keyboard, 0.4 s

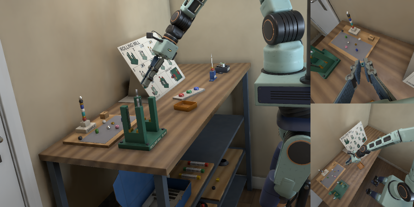R -82 367 1416, -60 77 -23, -36 0 93, 11. Base. Camera 516, -4 31 95, 99 12 0

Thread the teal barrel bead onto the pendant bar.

> d61 r16 w72 e9 x3
